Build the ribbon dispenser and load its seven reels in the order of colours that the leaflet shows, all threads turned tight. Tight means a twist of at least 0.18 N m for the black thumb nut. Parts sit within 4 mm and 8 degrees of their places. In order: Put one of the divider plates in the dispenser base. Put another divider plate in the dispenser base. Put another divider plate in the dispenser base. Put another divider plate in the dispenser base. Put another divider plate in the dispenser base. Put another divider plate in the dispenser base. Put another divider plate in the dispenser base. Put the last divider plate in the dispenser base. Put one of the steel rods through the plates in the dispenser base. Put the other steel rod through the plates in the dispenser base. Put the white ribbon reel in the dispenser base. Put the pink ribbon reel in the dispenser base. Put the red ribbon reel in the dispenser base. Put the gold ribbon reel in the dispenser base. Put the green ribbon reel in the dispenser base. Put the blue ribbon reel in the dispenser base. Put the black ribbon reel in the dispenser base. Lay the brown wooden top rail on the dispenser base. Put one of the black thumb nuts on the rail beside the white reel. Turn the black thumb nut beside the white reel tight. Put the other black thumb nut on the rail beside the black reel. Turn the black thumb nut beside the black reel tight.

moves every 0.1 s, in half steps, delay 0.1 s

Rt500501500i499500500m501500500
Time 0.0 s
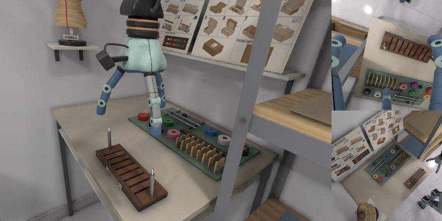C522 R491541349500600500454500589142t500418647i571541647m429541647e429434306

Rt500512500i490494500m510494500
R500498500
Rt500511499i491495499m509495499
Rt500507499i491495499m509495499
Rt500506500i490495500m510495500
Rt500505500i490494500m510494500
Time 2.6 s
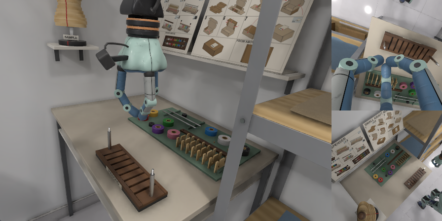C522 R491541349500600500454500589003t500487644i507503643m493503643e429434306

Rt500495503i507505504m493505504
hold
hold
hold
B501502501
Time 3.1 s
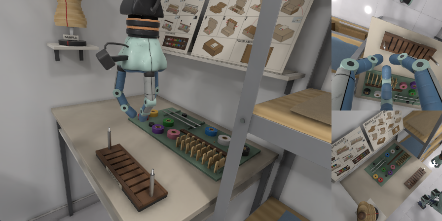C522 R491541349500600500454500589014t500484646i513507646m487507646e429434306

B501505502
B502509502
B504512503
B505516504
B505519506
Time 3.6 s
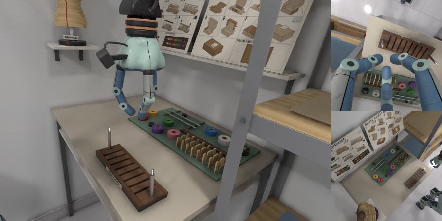C522 R490541352500600500453500588015t500484646i513507646m487507646e428434309

B506522507
B507525507
B508527507
B508529508
B509532510
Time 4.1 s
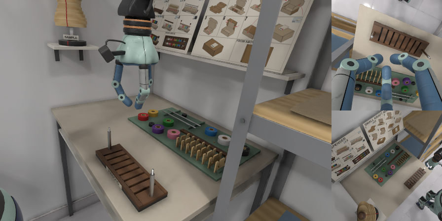C522 R486541367500600500451500587015t500484646i513507646m487507646e425434322

B509534510
B510536510
B510537511
B510537511
B511538511
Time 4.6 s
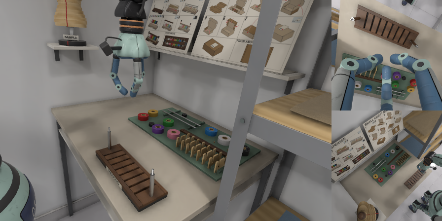C522 R479541388500600500448500585015t500484646i513507646m487507646e420434341

B511540511
B511539512
B511539512
B511539511
B510538511
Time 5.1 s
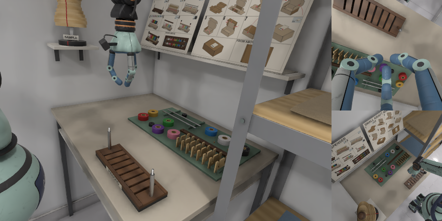C522 R471541412500600500444500583015t500484646i513507646m487507646e414434363

B510537511
B510535510
B509533509
B509532509
B508530509
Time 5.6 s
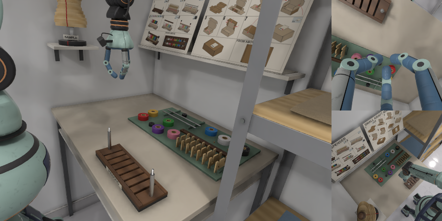C522 R462541434500600500441500581015t500484646i513507646m487507646e407434382

B508528508
B507525507
B506521506
B505518506
B504515505
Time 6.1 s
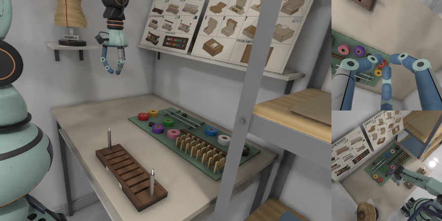C522 R455541450500600500439500579015t500484646i513507646m487507646e401434396

B504512504
B503509502
B502506501
hold
hold
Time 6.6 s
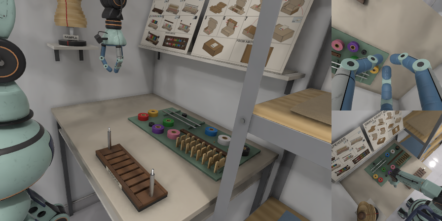C522 R452541456500600500438500578015t500484646i513507646m487507646e399434402

hold
hold
hold
R500502500
R498510498e500510500
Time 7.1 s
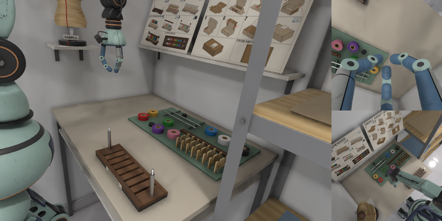C522 R452541456500600500438500578015t500484646i513507646m487507646e399434402

R498524498e500526500
R498538498e500542498
R498546498500500500500e500550500
R500550500e502550500
R502548502e500546500
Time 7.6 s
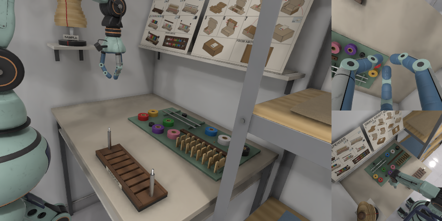C522 R451549456499600499438500578015t500484646i513507646m487507646e399441402

R502542502e500544498
R500538500e498542498
R500536500e498542498
R502538502e500542500
R502540502e500542500
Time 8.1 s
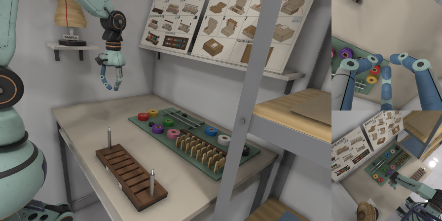C522 R451561456499600499438500578015t500484646i513507646m487507646e399454402

R500542500e500542500
R500542500e500540500
R500536500e500538498
R500526500e496536494
R500512500
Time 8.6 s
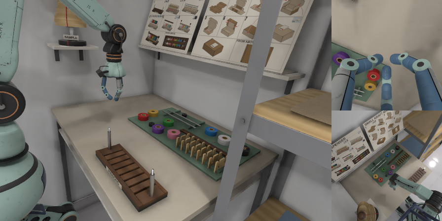C522 R452572456499600499438500578015t500484646i513507646m487507646e399465402

hold
hold
hold
hold
R519492488
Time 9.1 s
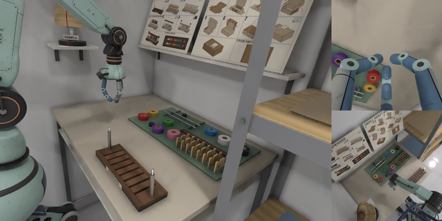C522 R452573456499600500438500578015t500484646i513507646m487507646e399467402

R542486476
R575490458
R598500444
R611506439500500498500
R613510436500498498500
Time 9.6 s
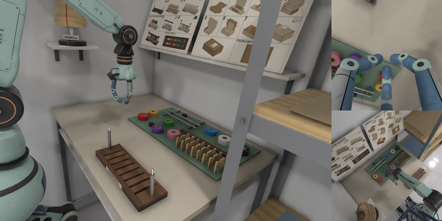C522 R466571448499600500438499578015t500484646i513508646m487508646e403468404

R615514434
R615518434
R615520434
R613520434498498496500
R615522434
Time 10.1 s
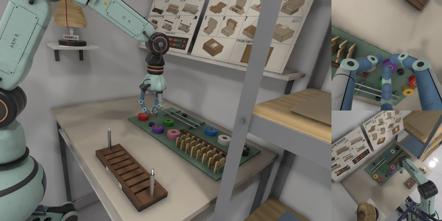C522 R497575431499600501437499578015t500484646i513508646m487508646e422475408

R615522436500498498500
R615524436500498498500
R615528434
R613530436
R613532436
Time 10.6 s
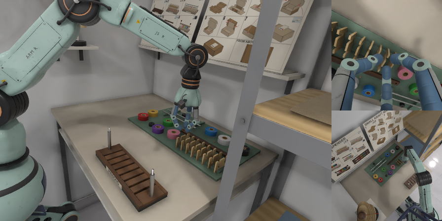C522 R527581413499600500436499576015t500484646i513508646m487508646e446490404

R609536439
R604540441500498496500
R577542458
R546540476500500498500
R521524490
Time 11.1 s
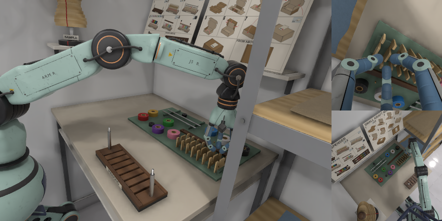C522 R554591398500600500435499576015t500484646i513508646m487508646e467518396

hold
hold
hold
R500510502
R502520502
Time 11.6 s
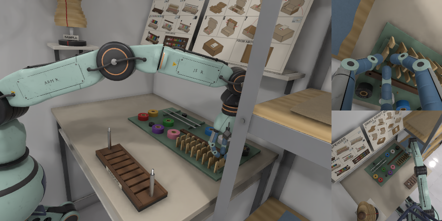C522 R557594396500600500435500576015t500484646i513508646m487508646e470523395

R502526502
R502526500t500505500i496498500m504498500
R500518500
Ri496498500m504498500
Rt500499500i495497500m504497500
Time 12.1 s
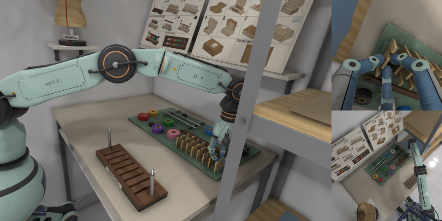C522 R557599397500600500435500576010t500487647i511507647m489507647e470524395

Rt500499500i500499500m505497500
Ri501500500
Rm505497500
Rt500509496i488493494m510494493
Rt500517491i478487486m519488485
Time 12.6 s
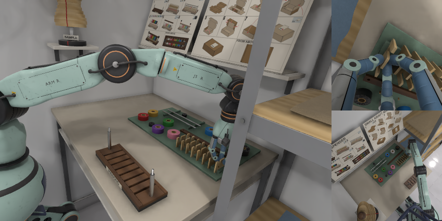C522 R557599397500600500435500576007t500486647i510506647m493505648e470524395

Rt500523486i472484478m524485477
hold
hold
R500498500
R498482500t500521488
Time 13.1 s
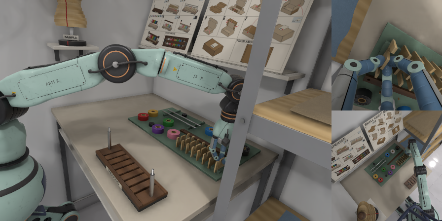C522 R557599397500600500435500576000t500488646i506504645m496503645e470524395

R494460500m524485480
R472440502
R444430505
R416438507
R397456511i475485480m524485479
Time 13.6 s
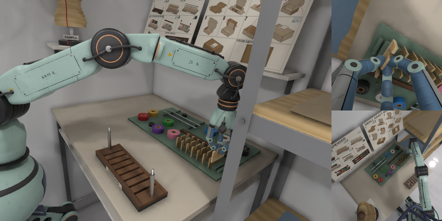C522 R551588397501600500435500576000t500488646i506504645m496503645e464512396

R389472511500502502500
R387482511
R385492512
R385498512
R385502512498502502500
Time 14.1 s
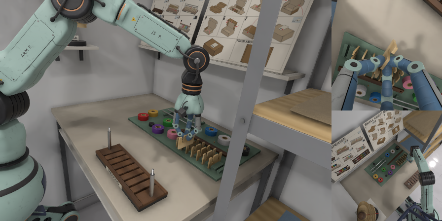C522 R521581400501600501436500577000t500488646i506504645m495503645e440485400

R385506512
R384510510500502502500
R386512509
R389518511
R389522511
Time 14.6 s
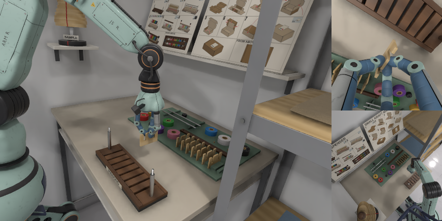C522 R490582403501600500437501578000t500488646i506504645m495503645e416472401

R389528511500502502500
R397532511
R428536506
R462536503
R486524503
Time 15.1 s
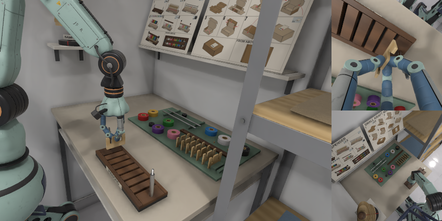C522 R463590405501600500438501578000t500488646i506504645m495503645e399467401

R496508502
hold
hold
R502508502496500500500
R504516504492498501500
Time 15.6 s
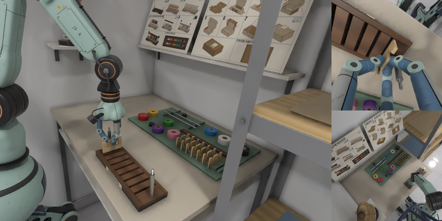C522 R461593406500600500438500578000t500488646i506504645m495503645e400467401

R504516504
R502510502
R500510500
R500512498
R500512500
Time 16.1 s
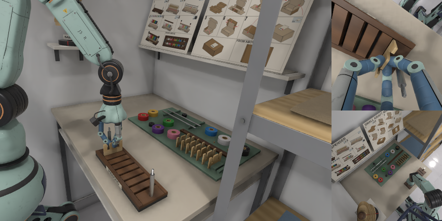C522 R462597406500600497437503578000t500488646i506504645m495503645e404468402

R500512500
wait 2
Rt500516491i481489486m519489485
Rt500506497i493496496m507496496
Rt500499500i501500500m499500500
Rt500497500i503501500m497501500
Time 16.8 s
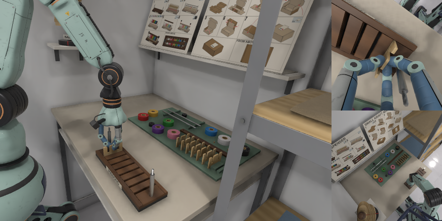C522 R462599406500600497437503578001t500488646i506504645m495504646e406469402

Rt500495500i504502500m496502500
R500502500
hold
Rt500501500i504502500m495502500
R500496500
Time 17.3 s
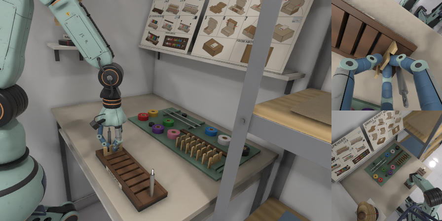C522 R462599406500600497437503578010t500483646i510506646m491506646e406469402

R502480500i504502501m496502501
R512462499i502501501
R550454498
R592456496
R622468494
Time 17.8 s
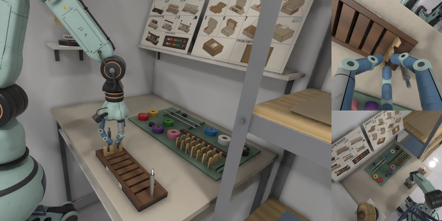C522 R466592406500600497437503578016t500484646i514508646m487508647e404468401

R632478493500498500500
R636486493502498500500
R638492493
R640498492502498498500
R638502493
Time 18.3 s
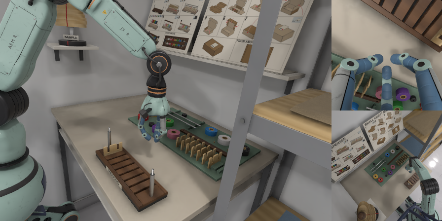C522 R501586404499600498437501577016t500484646i514508646m486508647e428477402

R636504493502498498500
R636508493
R636516493502498496500
R630524493
R594532496502500498500
